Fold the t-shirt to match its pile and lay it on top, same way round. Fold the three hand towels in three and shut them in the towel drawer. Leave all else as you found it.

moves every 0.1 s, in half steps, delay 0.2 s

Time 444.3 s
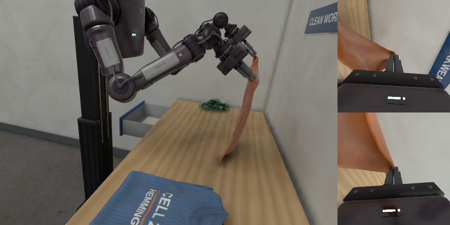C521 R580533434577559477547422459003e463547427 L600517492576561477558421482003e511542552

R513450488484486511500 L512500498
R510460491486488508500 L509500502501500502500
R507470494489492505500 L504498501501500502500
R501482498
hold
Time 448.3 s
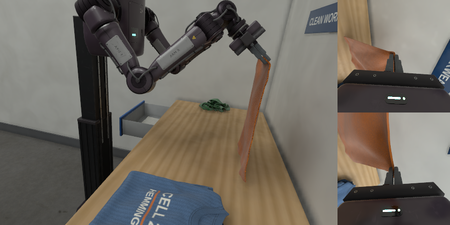C521 R586517429573564477561423481003e477541434 L605517492573564477561423481003e512540548

hold
hold
hold
hold
R496500501 L494500502
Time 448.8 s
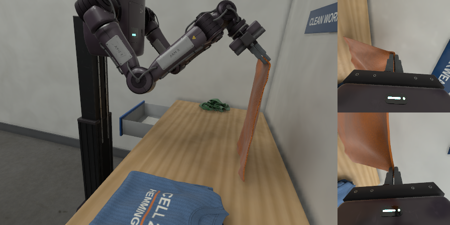C521 R586517429573564477561423481003e477541434 L605517492573564477561423481003e512540548

R487512504499500502500 L485510507501500502500
R473524508499498504500 L474522512501500504500
R460532512501498504500 L463534515501500504500
R452538514501500504500 L453540516502500506500
R450542515501500504500 L449542517
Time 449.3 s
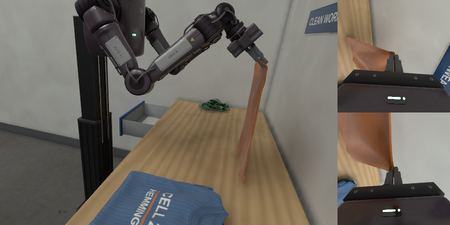C521 R583520430572565477562424481003e475543434 L603520493573565477562424481003e511542550

R450542515502500506500 L451542517502500506500
R450542515500500506500 L453542516502498506500
R450542515500500506500 L453542516502498506500
R450542515502500506500 L450544515502500506500
R450542515502500506500 L448542515502500508500
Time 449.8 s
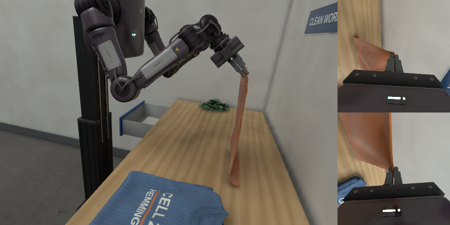C521 R570532434570568478565427480003e462550434 L590532497570568478565427480003e503548560

R450544515502500508500 L449542517502500508500
R450544515502500508500 L451544517502500508500
R450544515502500508500 L450544515502500508500
R450542515502500508500 L452542514502500508500
R450544515502500508500 L452544514502500508500
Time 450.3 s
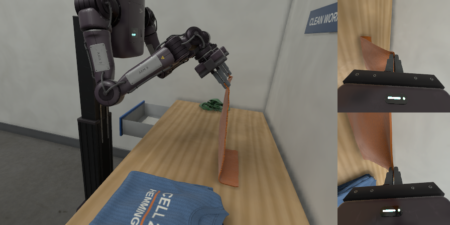C521 R557544438566572479569431479003e447554433 L576544501566573479570431479003e494552571

R450544515502500508500 L450544515504500507500
R450544515502500508500 L450544515504500507500
R452544514502500508500 L451544517502500508500
R452544514502500508500 L451542517502500508500
R450544515503500510500 L450544515503500510500
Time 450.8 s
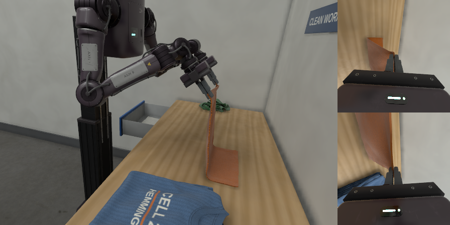C521 R543557442561577481574436477003e433555430 L563557505561577481574436477003e486552582

R450544515503500511500 L450544515503500511500
R451544517503500511500 L450546515503500511500
R449546517503500511500 L451546517505500511500
R450546515504500513500 L451544517506498513500
R450544515504500513500 L450544515504498513500
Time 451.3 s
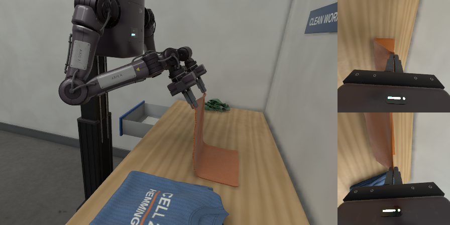C521 R530569446554583483579444476003e420553426 L550569509553583483579444476003e478551590

R451544517503500511500 L450544515503500511500
R450544515503500511500 L450544515503500511500
R450546515504500513500 L450544515504500513500
R448546515504500513500 L450546515504500513500
R449546517503500511500 L451546517503500511500
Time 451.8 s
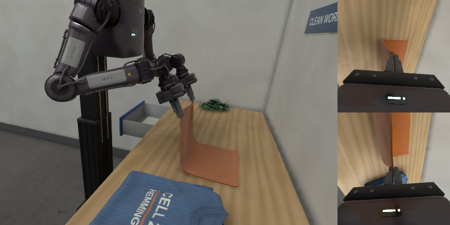C521 R517582450544589486585454474003e410550424 L537582514544589486585454474003e471550595

R451546517503500511500 L451546517503500511500
R452546514503500511500 L450546515503500511500
R452546514503500511500 L452544514505500511500
R451544517503500511500 L453546516505500511500
R451546517503500511500 L453546516503500510500
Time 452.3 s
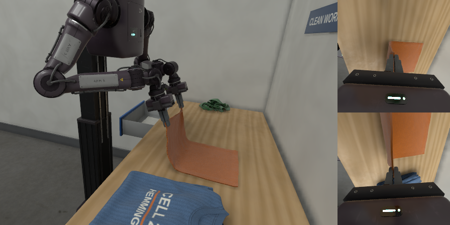C521 R503595454534593489589465473003e403545421 L523595518533594489590465473003e458549596

R452546514503500511500 L450544515503500510500
R452544514503500511500 L451546517503500511500e451488498
R451546517503500511500e484492503 L455546516503500511500e450488492
R455542516503500510500e486492502 L457542515503500510500e452490487
R460540512502500508500 L458538513502500508500e461492489
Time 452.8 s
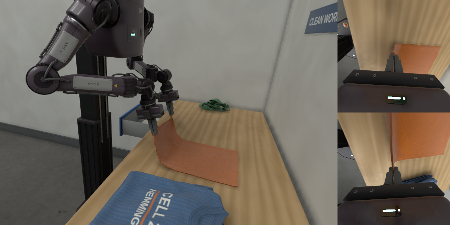C521 R490608458524597492593475471003e399542419 L510608522524597493593475471003e446547596

R467532510502500508500 L466532510502500508500e473494493
R475522507 L478522509502500506500e482496495
R487510506 L489512505e491498497
R496502501501500502500 L494504502e498500499
hold
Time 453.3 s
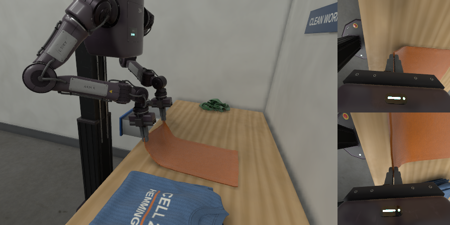C521 R481618461517598495594482471003e397541419 L501618525517598495594483471003e436545593

hold
hold
hold
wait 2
R510494499501500502500 L511494497501500502500
R523488493501500504500 L525488493501500504500
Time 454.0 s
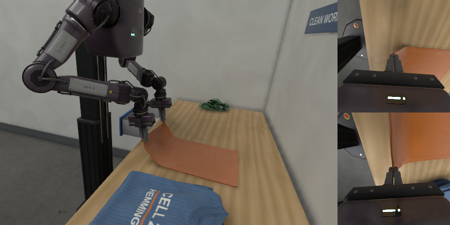C521 R480618461516599495594483471003e397541419 L500618525516599495594483471003e436545593

R534486488501500504500 L536486487502500506500
R541486484502500506500 L543484485502500506500
R543486483500500506500 L545486484502500506500
R543488483500500506500 L545488484502500506500
R543492483502500506500 L545490482502500506500
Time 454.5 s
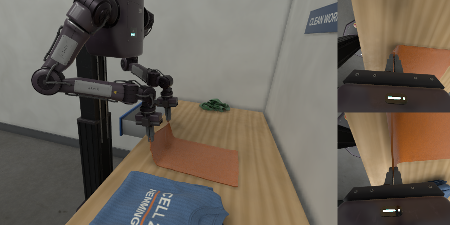C521 R489615458513599496595487471003e396547433 L509615521513599496595487471003e441549588

R541494484502500506500 L545494482504500505500
R542496481501500504500 L545498482504500505500
R542500481502500506500 L545500482502500506500
R541504484502500508500 L543504483502500506500
R543506483502500508500 L543508483502500506500
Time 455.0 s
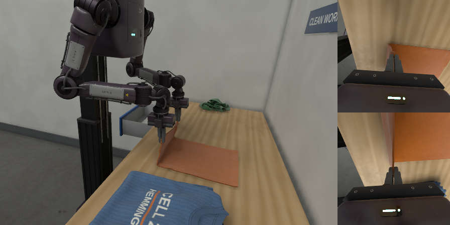C521 R501614453508600498595492471003e406554449 L522614516507600498595493471003e451556577

R543510483502500506500 L545510482502500508500
R543512483500500506500 L544512480502500508500
R541514484500500508500 L544514480502500506500
R541516484502500508500 L541516484502500506500
R537518485502500506500 L539518484502500508500
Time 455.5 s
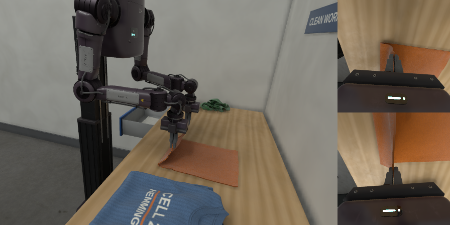C521 R514617448500600499596499471003e422558454 L535617511501600500596500471003e461559564

R535518485502500506500 L537518485502500506500
R535522485502500506500 L537522485502500506500
R536526487502500506500 L538528487502500506500
R534532488502500506500 L536532487501502504500
R532536488501500504500 L532534488501500504500
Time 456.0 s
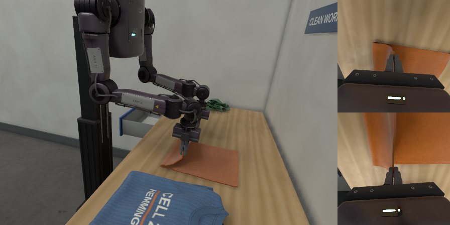C521 R525623444494600501596506471003e438558452 L547623507494600502595506471003e473558553

R528538489501500504500 L528536489502500506500
R524538491501502504500 L524538491502500506500
R519538492501500504500 L519538494501500504500
R515536495501500504500 L515536493501500504500e540480482
R510530497501500504500 L510530497
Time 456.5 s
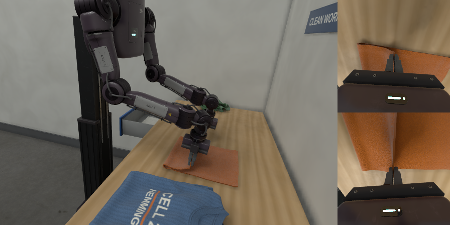C521 R533634441489599503595511471003e452556448 L556634504489599504595512471003e484554543

R506522500 L506522500499500502500
L500510500
R498500501
hold
hold
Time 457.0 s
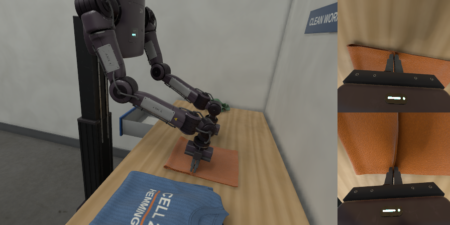C521 R536640440487599504595514471003e459553445 L558640503486599504595514471003e492550539

R498500501501500502531 L499500502500500500531
hold
L498500501
hold
hold
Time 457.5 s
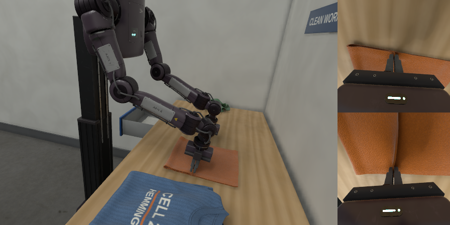C521 R536641440486599504595514471003e459553445 L558640503487599504595514471003e491550539

hold
hold
hold
hold
hold
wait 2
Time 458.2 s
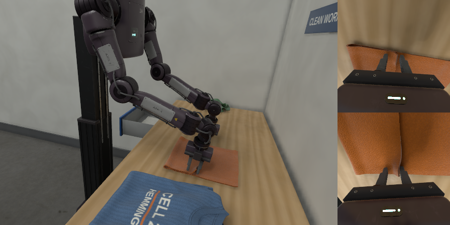C521 R536641440486599504595514471034e459553445 L558641503486599504595514471034e491550539

R503478497499500498500 L504478501499500498500
R511458495498500494500 L511458497499500496500
R519442492498500494500 L517444495500500494500
R524434491498500494500 L524434495500500494500
R531430491500500494500 L527430492498500494500
R531430491499500496500 L531430491
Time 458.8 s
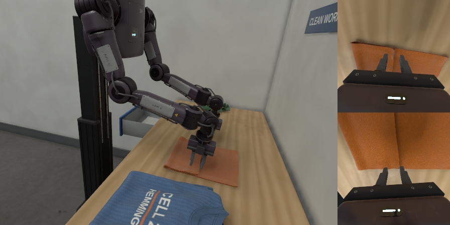C521 R539631438490599503595511471034e458554446 L561631501490599504595511470034e490551541

R533430490499500496500 L531432491499500496500
R534432490499500496500 L532432488499500496500
R534432490499500496500 L530432489499500496500
R534432490 L532430488499500496500
R536434489499500496500 L532434488499500496500
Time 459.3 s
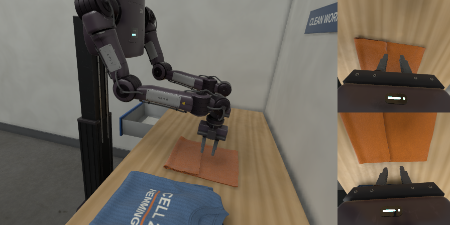C521 R549612435494600502595506471034e462552447 L570612498494600502595506470034e494550541

R538434489 L535434485
R540434488499500496500 L537434485499500496500
R540436488497500497500 L537436485499500496500
R538440489497500497500 L535440485499500496500
R536446489499500496500 L533446486499500496500
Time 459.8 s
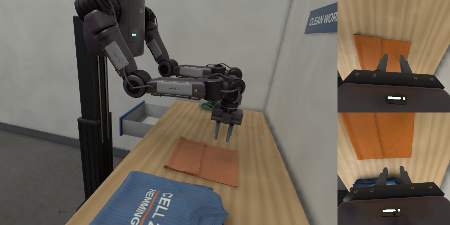C521 R560594432498600501596503471034e472547447 L581594494498600501595503470034e502545538

R531458491 L526458490
R521468494499500498500 L519468492499500498500
R510482499 L510482497
hold
hold
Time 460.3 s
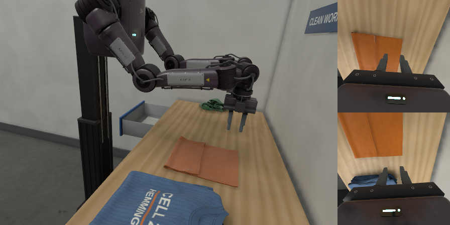C521 R569582429500600500596500471034e481540445 L589582491500600501596500470034e510538535

R496498501
hold
hold
R498500501 L498500501
R498508501e503506497 L498508501e503504497
R496520501e503520497 L496520501e503518497
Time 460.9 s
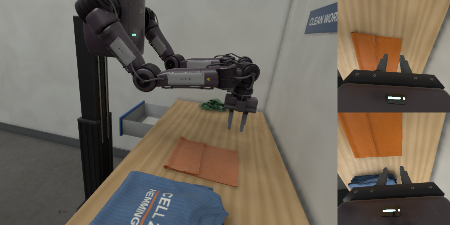C521 R569582429500600500596500471034e481540445 L589582491500600501596500470034e510537535

R496532501e505530496 L497532503e505530496
R499540502e505534496 L499540502e505534496
R498550501e505536494 L499550502e505534494
R496548501e505536496 L496548501e505534494
R496542501e505536496 L496540501e505536496
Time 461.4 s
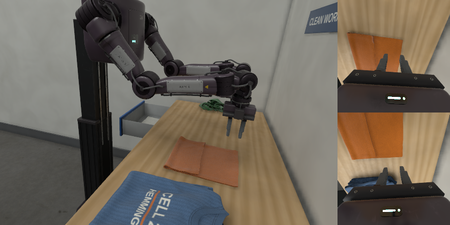C521 R569591429500600500596500471034e481547445 L589591491500600501596500470034e510544535

R496538501e507534496 L496536501e505534496
R496538501e507534496 L497538503e505534496
R499538502e507534496 L499540502e505534496
R499536502e508534498 L499538502e505534496
R498536501e505534496 L498536501e505534496
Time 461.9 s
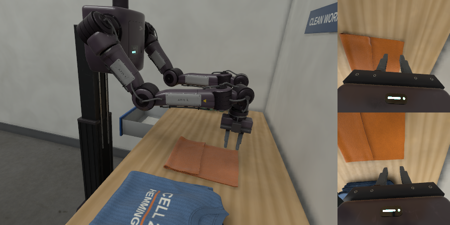C521 R569604429500600500596500471034e481559445 L589603491500600501596500470034e510556535

R498538501e505534496 L498536501e505532494
R496538501e505534496 L496538501e505532494
R496536501e506534498 L496536501e505534496
R498536501e508534498 L497538503e505534496
R499538502e507534496 L499540502e505534496
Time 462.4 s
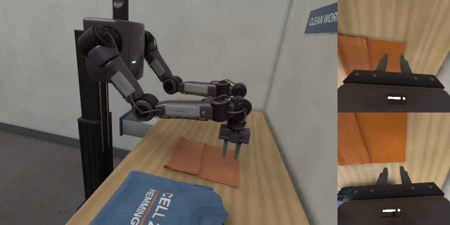C521 R569615429500600500596500471034e480570445 L589615491500600501596500470034e510567535

R499538502e505534496 L498538501e505534496
R498536501e506534498 L498536501e505534496
R496530501e508534498 L496530501e505534496
R496520501e508528500 L497518503e507526496
L499506502e507510496
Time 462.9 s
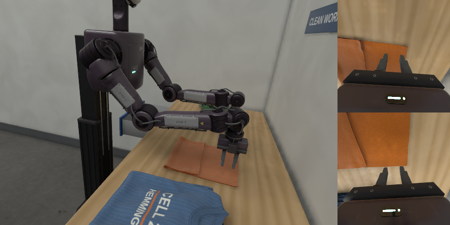C521 R569625429500600500596500471034e481581445 L589625491500600501596500470034e510578535

Le505496496
hold
hold
hold
R498500501
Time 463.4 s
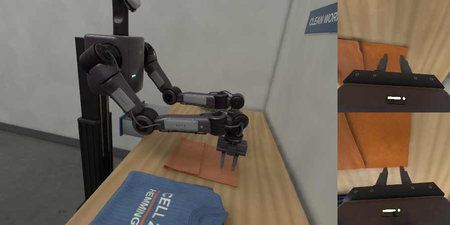C521 R569627429500600500596500471034e481585445 L589627491500600501596500470034e510582535

B505499499
B514496497
B522494495
B523495495
B517496497
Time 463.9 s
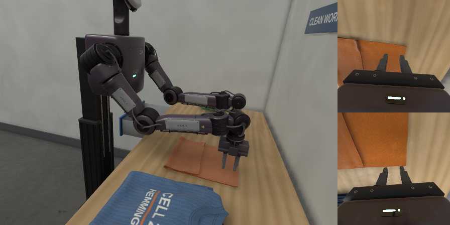C521 R571626427500600500595500470034e483585443 L592627488500600500595500470034e513582533

hold
L488492508
hold
hold
hold
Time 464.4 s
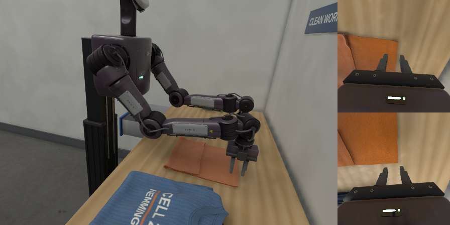C521 R576627422500600500595500469034e488585439 L597627484500600501595500469034e519583529

hold
hold
hold
hold
hold
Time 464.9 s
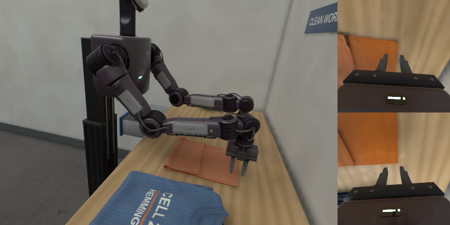C521 R576627422500600500595500469034e489585439 L597627483500600501595500469034e519582528

R501506504 L499506504
R504512507501500502500 L502512508501500502500
R506518511501500504500 L502520512501500504500
R508522512 L502522514
R506526513501498502500 L502524512499498503500
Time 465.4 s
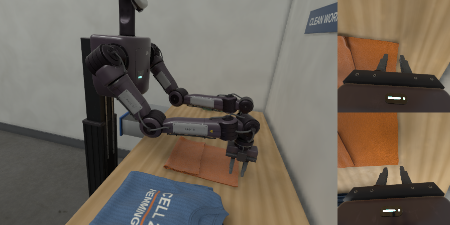C521 R577629423499600501595501469034e489585439 L598629485499600501595501469034e519582528

R503524510501498504500 L501526510499498504500
R502524506 L500526506501500504500
R499526504501500502500 L499526504501500502500
R499526503 L497524503
R498522501 L496522501500500500500
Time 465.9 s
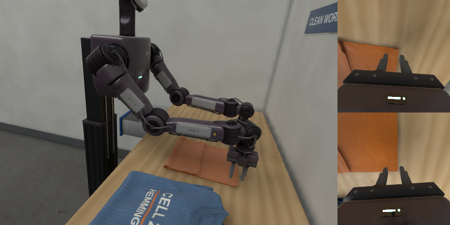C521 R579637425496600502595504470034e492582438 L599637487495600501595505470034e520581528

R496516501 L496518501
R496512501500500500500 L498510501
L496504501
hold
hold
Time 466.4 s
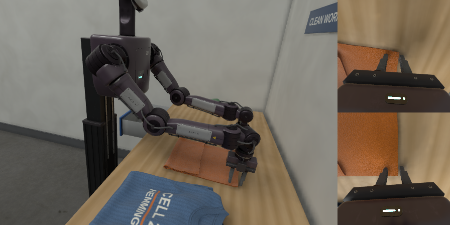C521 R579642426495600502595505470034e492582438 L598642487495600501595505470034e520580528

hold
R496500501 L499500503
L499502503
R498502501 L496502501
R498502501 L496504501
hold
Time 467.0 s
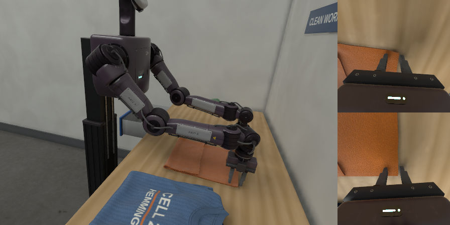C521 R579642425495600502595505470034e492582437 L599643487495600501595505470034e520580528

R496502501 L496504501
hold
R496504501
hold
hold
R496504501500500500497 L497504503500500500497
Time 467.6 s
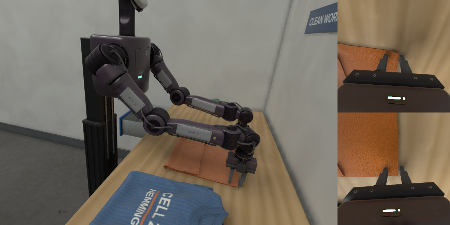C521 R579643425495600502595505470034e492581437 L599643487495600501595505470034e521580528

L497504503500500500508
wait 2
R498504501500500500497 L496504501500500500497
hold
R498504501499500498497
L496506501500500500497
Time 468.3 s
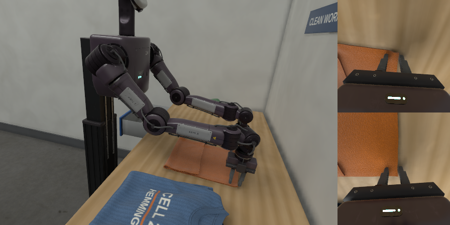C521 R579643425495600502595506470028e492581437 L598643487495600501595505470031e521580527

R498504501500500500497
L499504503500498500497
R498504501500500500497
L498504501499500498497
R499504503499500498497
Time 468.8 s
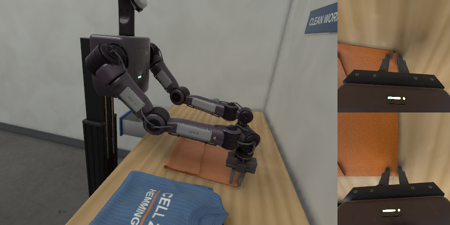C521 R579643425495600502595506470021e493581437 L598643487494600501595506471023e521580527

L499506503500500500497
R498504501500500500497
L498504501500500500497
R498506501500500500497
L499506503499500498497
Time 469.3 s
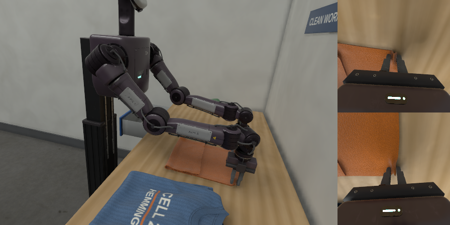C521 R579643426495600502595506470016e493581437 L598643487495600501595506470015e521580527

R498504501499500498497
L499504503500500500497
R498506501500500500497
L499506503500500500497
hold
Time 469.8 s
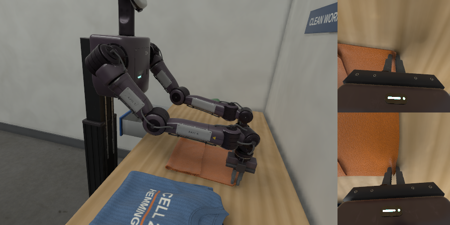C521 R579643426495600502595505470007e492581437 L598643487495600501595505470010e521580527

L498504501
R498504501
hold
R498506501
hold
hold
hold
L499506503
hold
R498504501 L499504503
hold
R498506501
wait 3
R498506501499500498497 L499506503500500500497
hold
hold
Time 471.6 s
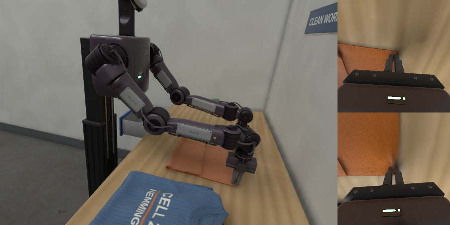C521 R579643426495600502595505470007e493581437 L598643487495600501595505470006e521580527

hold
hold
hold
R498506501500500500497
hold
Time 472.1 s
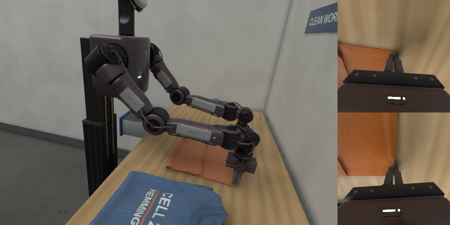C521 R579643426495600502595505470005e492581437 L598643487494600501595506470004e521580527

hold
R494494502498500494500 L495492504500500494500
R489480504494500489500 L489478506498498488500
R483464505493500485500 L482464508495498485500
R476452510495498483500 L476454510494500481500
R472452511494498481500 L472454511495500478500
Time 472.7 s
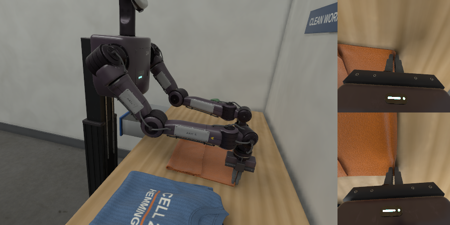C521 R578641426499600500595501470004e489585438 L598641487499600500596501470004e517584529

R473458508494500481500 L474456510496500480500
R473462508494500481500 L474460510494500481500
R471462509494500481500 L472462511494500481500
R468460512494500481500 L468462510494500481500
R466458513493500479500 L464460513493500479500
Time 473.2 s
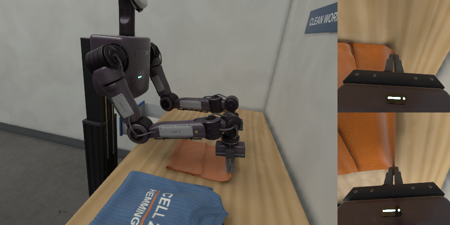C521 R571629428517598494594482471004e475595442 L591629490518598495594482471004e506594539

R462462512493500479500 L463462516493500479500
R460466513494500481500 L462466514494500481500
R461474515494500481500 L462474514494498481500
R460480513494500481500 L461480514495500478500
R458488513494500481500 L459488515495500478500
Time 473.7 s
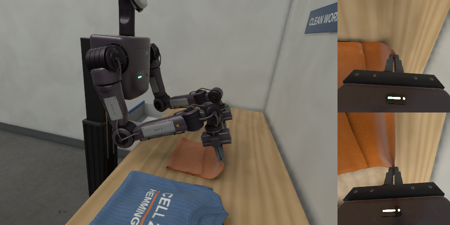C521 R562619431535593489589463473004e459601443 L581619493536593489589463472004e497600552

R457496516494500481500 L457496516494500481500
R457502516494500481500 L455502516494500481500
R454504514494500481500 L453504517494500481500
R453504517494498481500 L453506517494500481500
R456506520494498481500 L454506514495500483500
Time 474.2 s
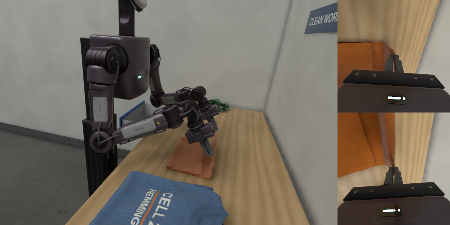C521 R550616435552584483580446475004e440601429 L569616497553584484580445475004e490599573

R464506518497498484500e495416370 L464506511495500485500
R473506513498498488500e514422403 L471506507496500489500
R474506512496500489500e535422418 L473506506496502489500
R473508508497500490500e549420430 L473508508497502490500
R472512505498500492500e553432450 L474510510498500492500e549464501
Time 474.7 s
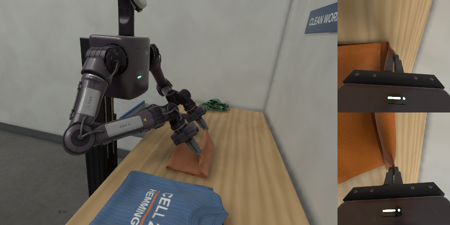C521 R540618440564574481571433479004e433582395 L558618500564574481571433478004e500586595

R475514508498500494500 L473512508498500494500
R473518508498502494500 L475516508498500494500
R471522509498502492500e579478498 L474518510498500492500e522502476
R469526508496500493500 L472522511497500490500e501516477
R469526508496500493500 L474524510499498490500e486526483
